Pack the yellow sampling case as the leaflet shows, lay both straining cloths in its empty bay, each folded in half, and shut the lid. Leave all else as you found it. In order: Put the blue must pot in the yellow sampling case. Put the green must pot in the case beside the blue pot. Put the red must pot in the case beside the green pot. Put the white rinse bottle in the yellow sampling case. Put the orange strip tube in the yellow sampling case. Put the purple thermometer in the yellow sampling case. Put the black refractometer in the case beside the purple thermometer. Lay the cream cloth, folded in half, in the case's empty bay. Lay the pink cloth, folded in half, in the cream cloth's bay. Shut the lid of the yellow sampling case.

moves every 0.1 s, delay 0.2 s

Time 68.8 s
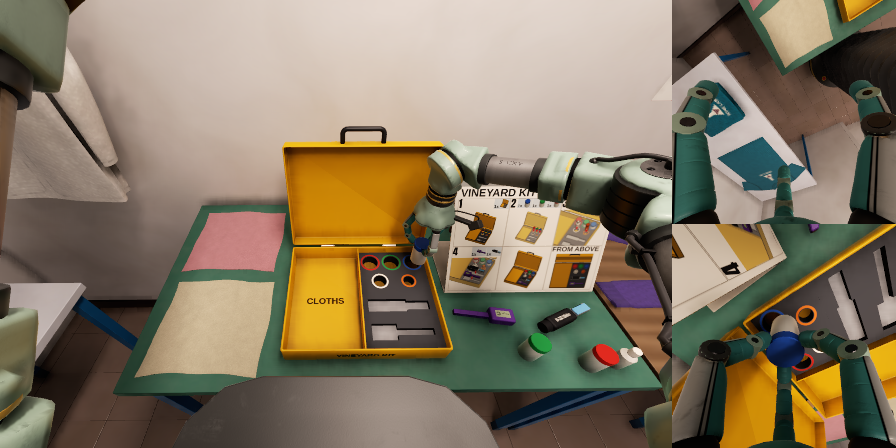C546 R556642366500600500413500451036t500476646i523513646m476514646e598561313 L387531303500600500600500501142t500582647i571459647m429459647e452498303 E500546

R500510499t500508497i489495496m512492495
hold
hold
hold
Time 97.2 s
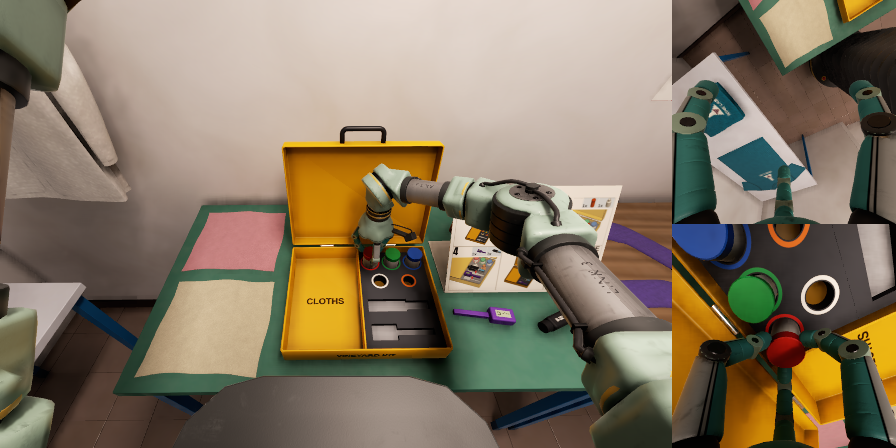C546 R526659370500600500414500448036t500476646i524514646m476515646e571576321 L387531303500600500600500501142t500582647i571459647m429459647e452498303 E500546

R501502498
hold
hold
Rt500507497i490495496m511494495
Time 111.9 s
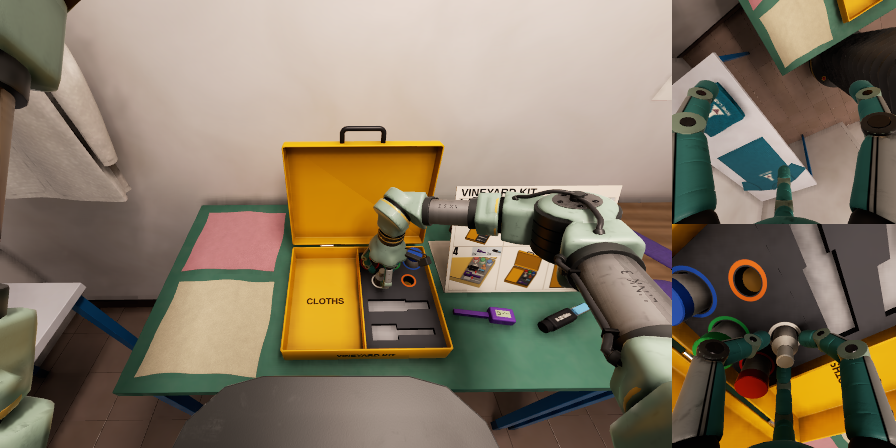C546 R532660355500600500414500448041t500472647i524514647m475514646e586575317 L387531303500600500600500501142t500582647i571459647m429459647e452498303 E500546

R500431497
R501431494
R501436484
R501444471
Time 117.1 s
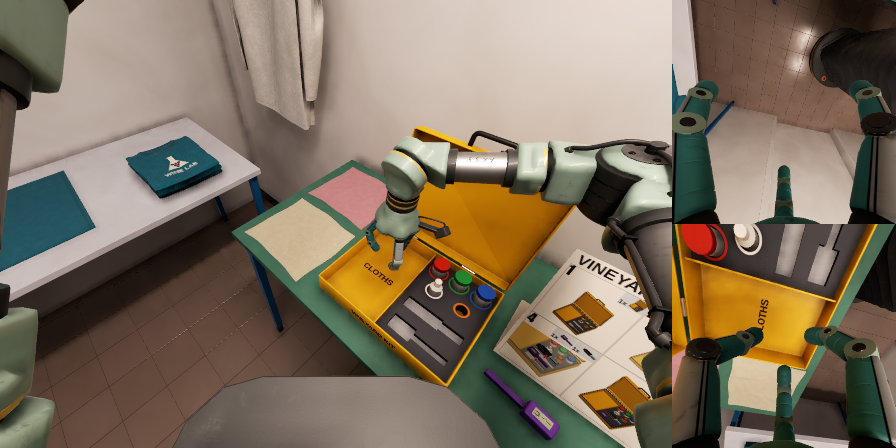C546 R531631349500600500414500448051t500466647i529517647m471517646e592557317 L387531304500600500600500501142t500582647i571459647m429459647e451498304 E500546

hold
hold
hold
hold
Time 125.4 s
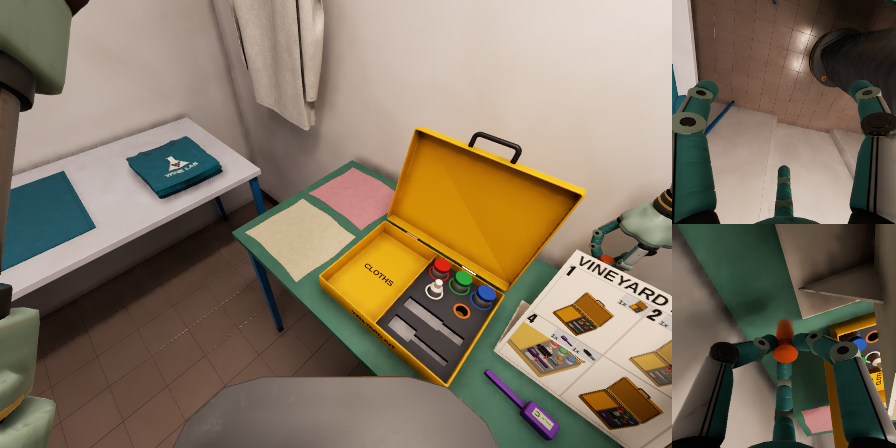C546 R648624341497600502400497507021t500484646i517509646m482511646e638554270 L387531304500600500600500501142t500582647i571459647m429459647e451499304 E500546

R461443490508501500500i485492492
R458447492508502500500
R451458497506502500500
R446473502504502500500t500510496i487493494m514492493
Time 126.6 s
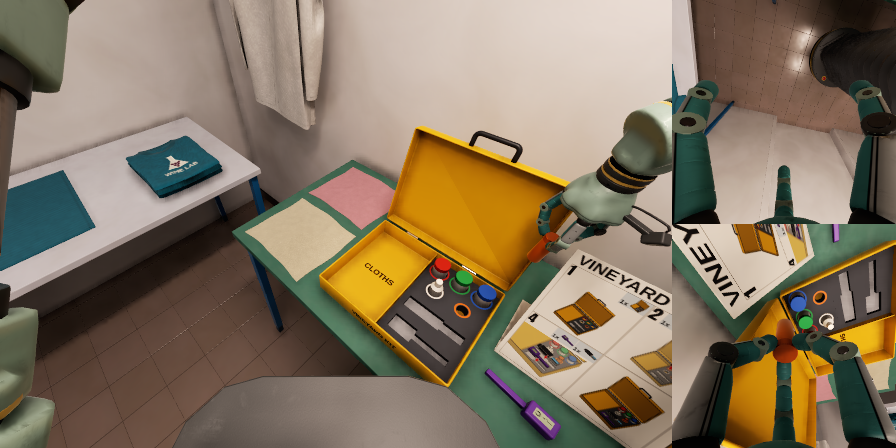C546 R605608338499600508401498515021t500483646i517509646m482510646e638548270 L387531304500600500600500501142t500582647i571459647m429459647e451498303 E500546

R459552491496504500500m513493494
R461553491497504500500m512493494e484521528
R467554492498503500500
R474552494498503500500
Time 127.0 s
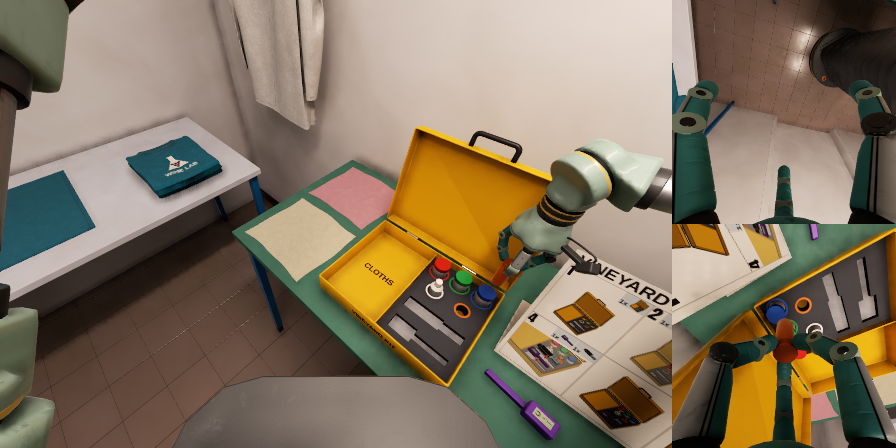C546 R591625335500600503402499521022t500483646i517509646m482511646e634554279 L387531304500600500600500501142t500582647i571459647m429459647e451498303 E500546

R484545495t500510496i487494494m514492493
R491536497t500508496i489495494m512493494
R497522498t500509496i488494494m513493494
Rt500508497i489494495m512493494
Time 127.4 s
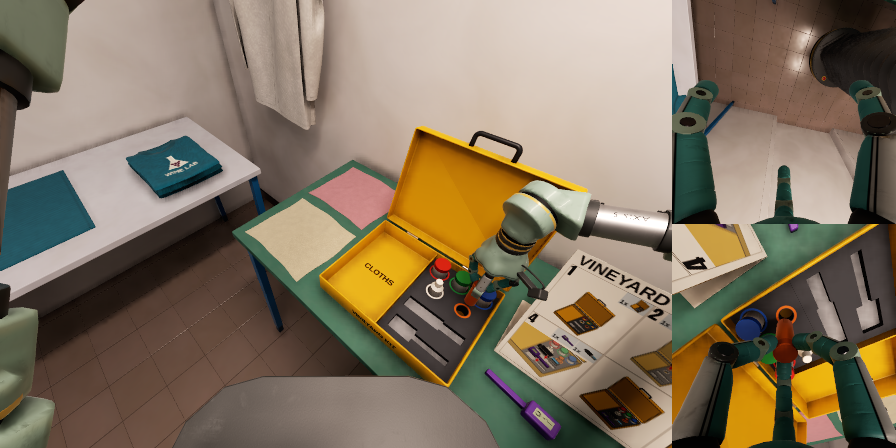C546 R582643333500600500403500524021t500484646i517509646m482511646e630562286 L387531303500600500600500501142t500582647i571459647m429459647e451498303 E500546

R500502499
hold
hold
hold
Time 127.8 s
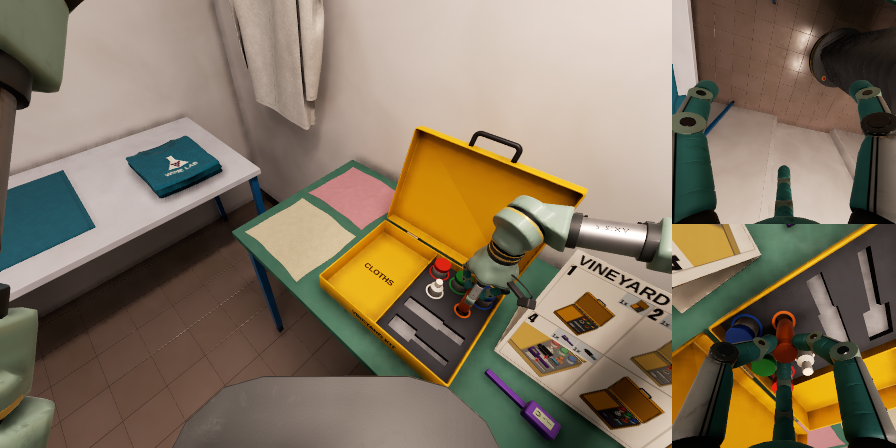C546 R581649333500600500403500524022t500483646i517509646m482510646e629565287 L387531303500600500600500501142t500582647i571459647m429459647e451498303 E500546

R500501499
R500503499
R500505499
R500505499
R500505499
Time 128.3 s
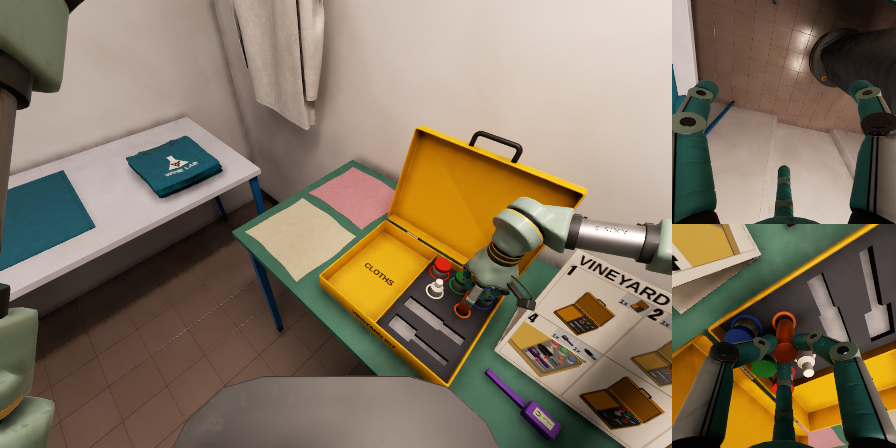C546 R582650333500600500403500524022t500483647i517509646m482510646e629565287 L387531303500600500600500501142t500582647i571459647m429459647e451498303 E500546

R499506498
R499506498
R499506498
R499506499
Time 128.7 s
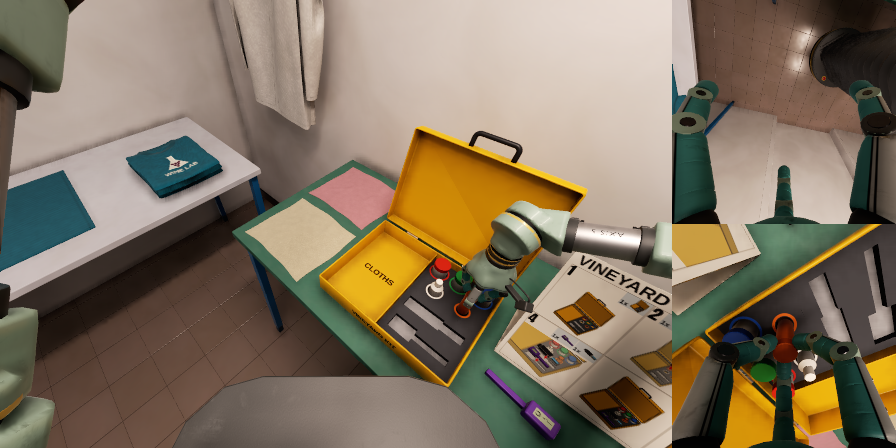C546 R582652333500600500403500524022t500483647i517509646m482510646e628567287 L387531303500600500600500501142t500582647i571459647m429459647e451498303 E500546

R499506499
R499506499
R500506499
R500506499
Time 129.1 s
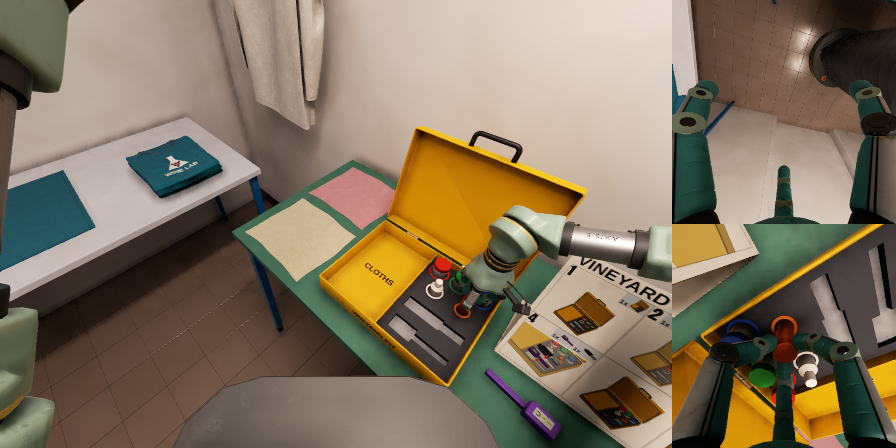C546 R582655333500600500403500524022t500483647i517509646m482510646e628568287 L387531303500600500600500501142t500582647i571459647m429459647e451498303 E500546

R499506499
R499506499
R499506499
R499505499
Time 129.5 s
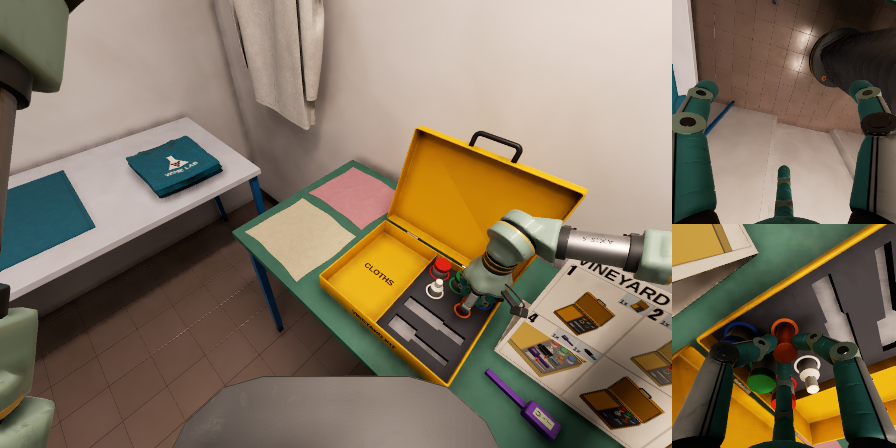C546 R582657333500600500403500524022t500483647i517509646m482510646e628569287 L387531303500600500600500501142t500582647i571459647m429459647e451498303 E500546

R499503499
hold
hold
R500499499
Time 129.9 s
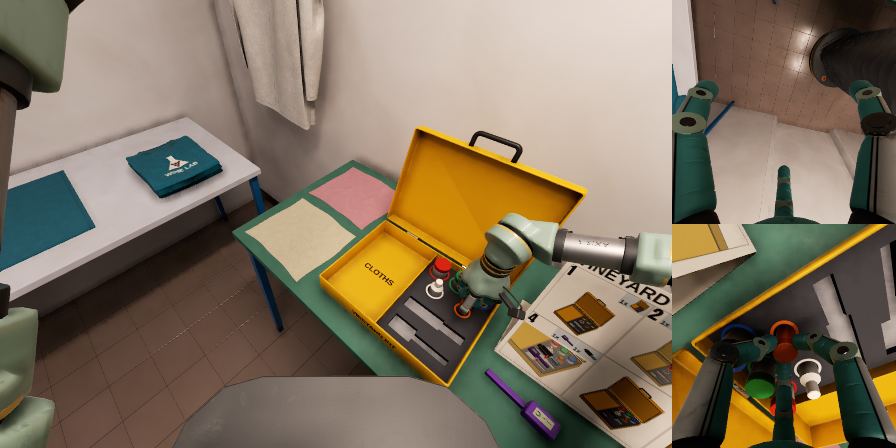C546 R582659333500600500403500524022t500483647i517509646m482510646e627571287 L387531303500600500600500501142t500582647i571459647m429459647e451498303 E500546

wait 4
R500500499
hold
hold
Rt500504498i494497498m506497498
Rt500499500i499500500m500500501
Rt500498500i501501500m499501500
R500497499t500497500i502501500m498501500
R500486498t500497500i503502500m497502499
R501473495500499499500t500491500i507504500m493504500
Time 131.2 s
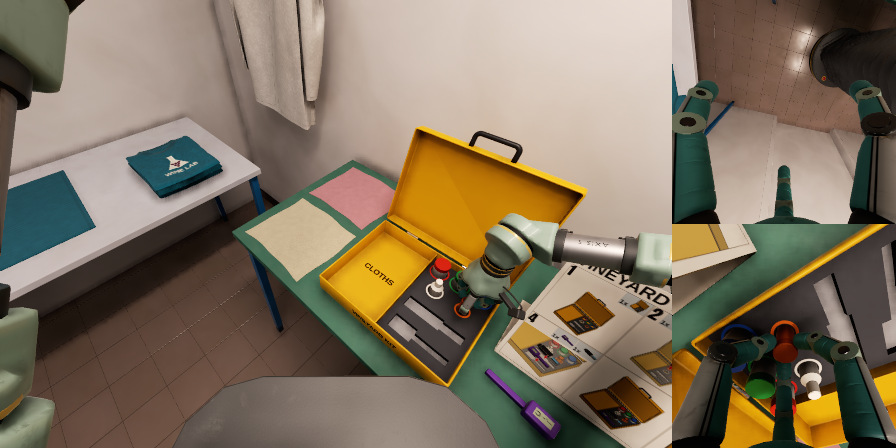C546 R582659333500600500403500524025t500481647i518510647m480511647e627571288 L387531304500600500600500501142t500582647i571459647m429459647e452498303 E500546

R507468480501496500500t500483500i514508500m486508500e514481484
R514472461501492500500t500479500i517510500m483510500e522480470
R521485445500490500500m489506500
R524497438500488500500
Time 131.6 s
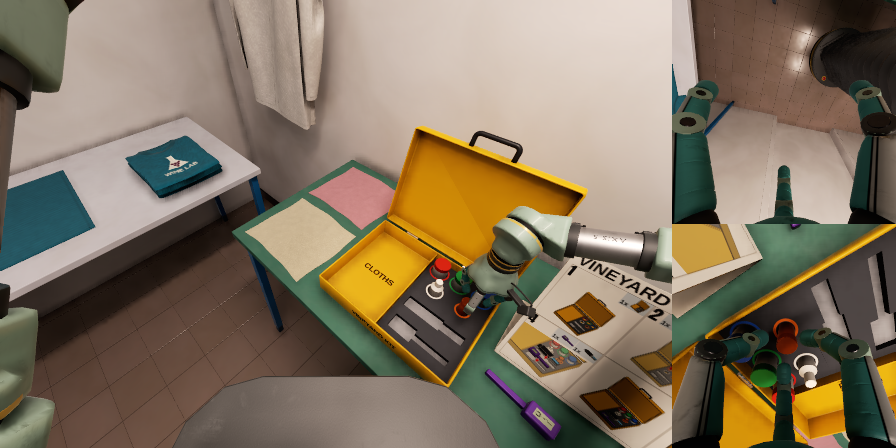C546 R583652330500600500402500522048t500469647i527515647m471517647e629567285 L387531303500600500600500501142t500582647i571459647m429459647e451498303 E500546

R525506435499487500500
R525510435499487500500
R525511435500487500500
R525511435500488500500
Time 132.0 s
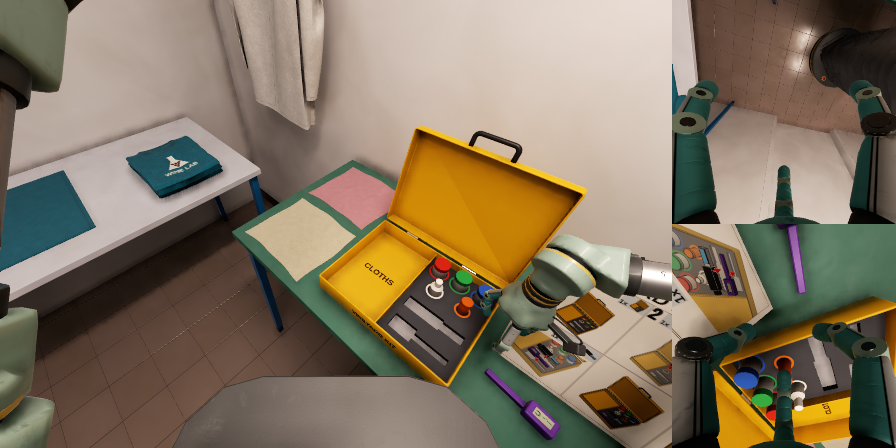C546 R591651310500600501400500509069t500457647i537521647m463521647e638564270 L387531303500600500600500501142t500582647i571459647m429459647e451498303 E500546

R524512435500488500500
R523514438500488500500
R519518449500490500500
R513521464500493499500
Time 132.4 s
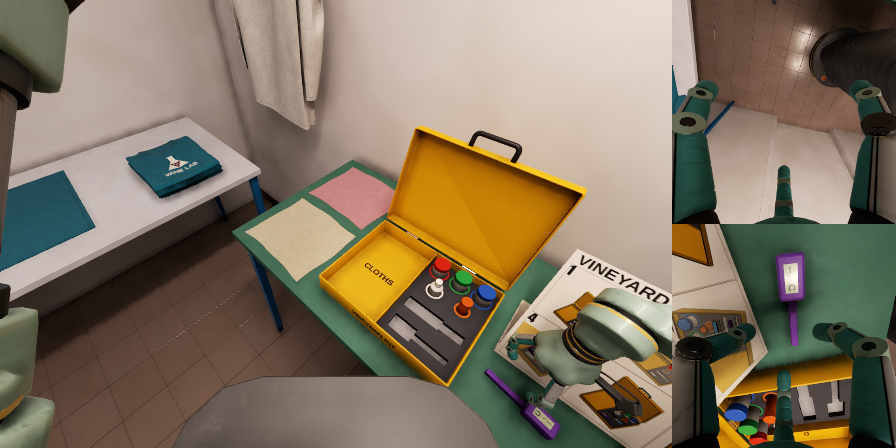C546 R600656289500600501400500494069t500457647i537522647m463521647e645563249 L387531304500600500600500501142t500582647i571459647m429459647e451498303 E500546

R507516480
hold
R500502497
hold
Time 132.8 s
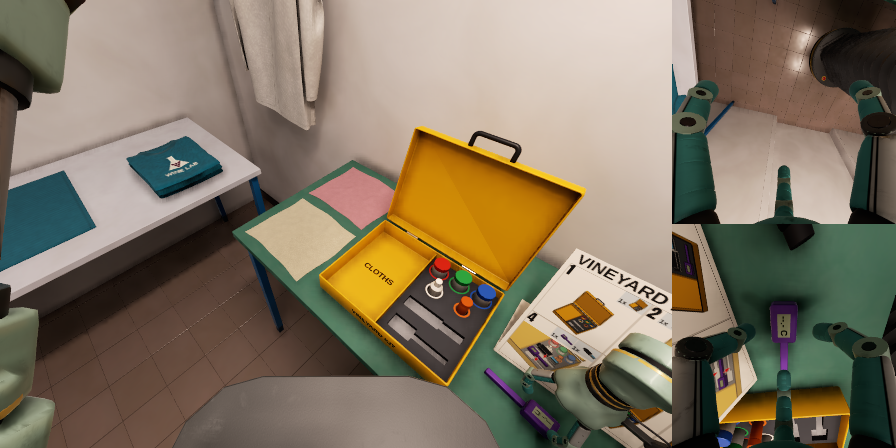C546 R604662278500600501401500486069t500457647i538522647m463521647e646562239 L387531304500600500600500501142t500582647i571459647m429459647e451499304 E500546

hold
hold
hold
R500506499t500504500i496498500m504498500
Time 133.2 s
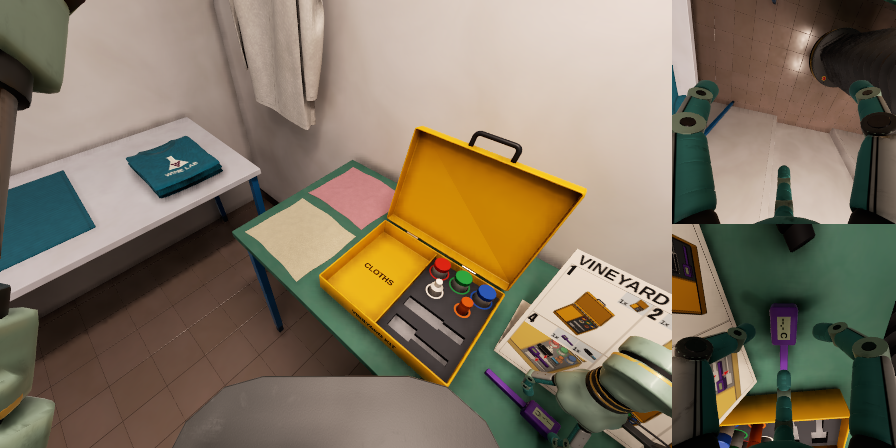C546 R605662278501600501401501486069t500457647i538522647m463521647e646562239 L387531304500600500600500501142t500582647i571459647m429459647e451498304 E500546

R500513500t500505500
R500520500499499500500t500505500i496498500m504498500
R500523499t500505500i496497500m505497500
R500522499t500505500i496497500
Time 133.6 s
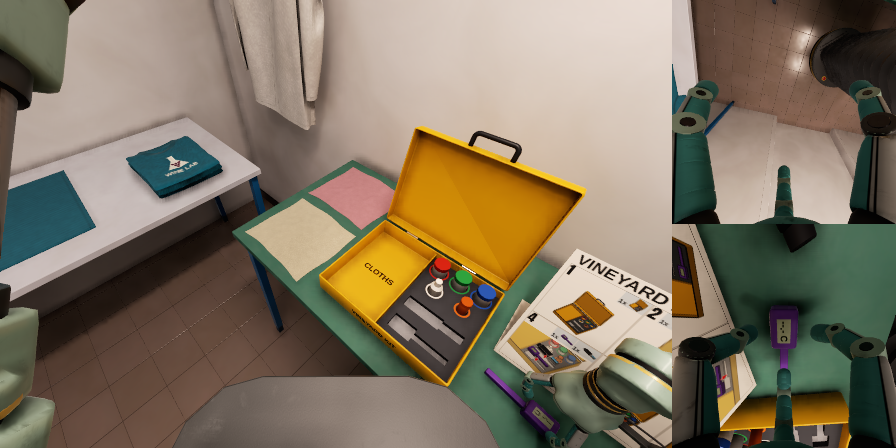C546 R605665278501600500401501486063t500461647i535520647m466520647e646562240 L387531304500600500600500501142t500582647i571459647m429459647e451498304 E500546

R499518499t500506500i496497500m505497500
R499511499t500506500i495498500m505497500
Rt500506500i495498500
Rt500506500i495498500m505497500
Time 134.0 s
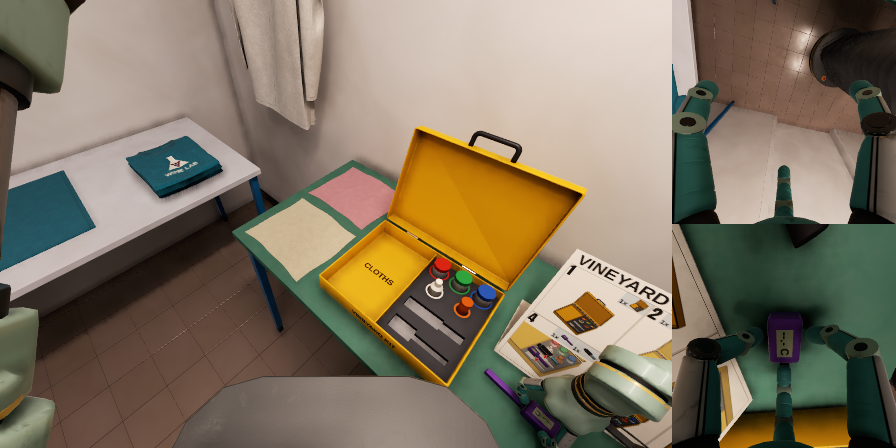C546 R605672278500600500401500485051t500467647i530517647m471517647e645565245 L387531304500600500600500501142t500582647i571459647m429459647e451498304 E500546

Rt500506500i496497500m499500500
R499500498500500500500t500501500i499499500m499500500
Rt500506497i493496497m508496497
Rt500512495i486491494m515491494
Rt500517493i481488491m521488491
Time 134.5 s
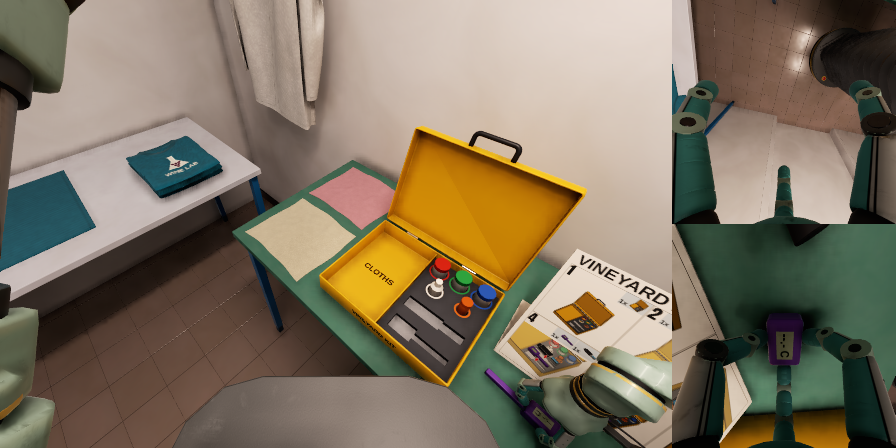C546 R605673278500600500401500486044t500472647i526516647m473516646e645566246 L387531304500600500600500501142t500582647i571459647m429459647e451498304 E500546

Rm519489492
Ri482489492
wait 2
R499486499500499500500
R497473501500495500500
R491463506501484501500
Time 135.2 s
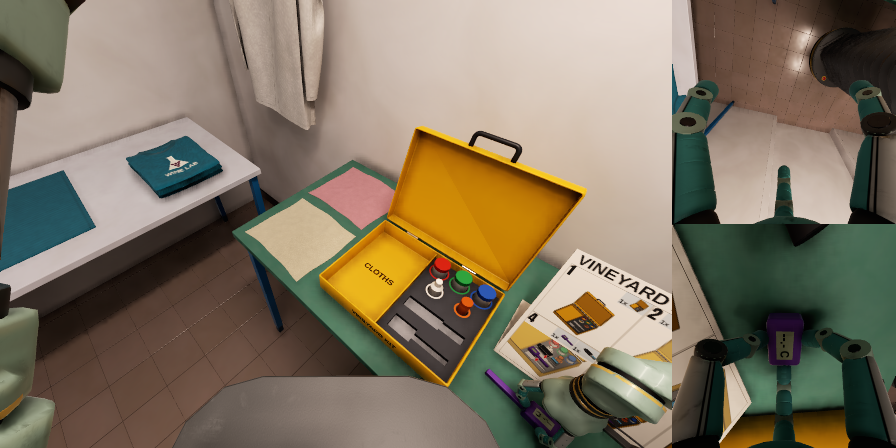C546 R605673278500600500401500486040t500473646i525515646m475514646e645566246 L387531304500600500600500501142t500582647i571459647m429459647e451498304 E500546

R484461509502472501500
R479467512503462502500
R477474514503458502500
R476481515503457502500
